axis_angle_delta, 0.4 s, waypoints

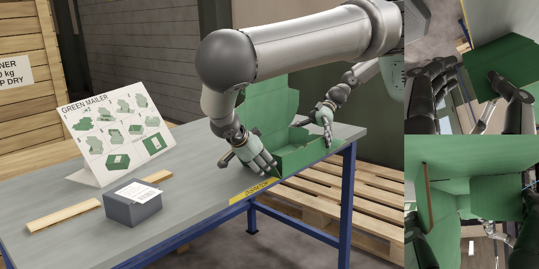R 498 -108 56, -3 88 -47, -100 -3 1, 126, tips 0 -93 133, 23 84 141, 0 86 139, -23 85 140. L 421 222 98, 16 -70 -70, 89 -20 41, 50, tips 0 36 145, 23 -32 146, 0 -32 147, -23 -32 146. Base. Camera -277 969 541, 75 -58 -33, -63 -77 -8

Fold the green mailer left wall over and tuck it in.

right position: -0.1 0.1 0.0; rotation: 0.13 -0.14 0.98 0.2; gripper: 12.6; thumb: 0.0 0.0 -0.1; index: 0.0 0.1 0.0; middle: 0.0 0.0 0.0; ring: 0.0 0.1 -0.1
left position: -0.3 0.5 -0.4; rotation: -0.17 0.69 0.70 7.4; gripper: 4.8; thumb: 0.0 -0.2 0.0; index: 0.0 0.0 0.0; middle: 0.0 0.0 0.0; ring: 0.0 0.0 0.0
base: 0.0 -0.1 0.0
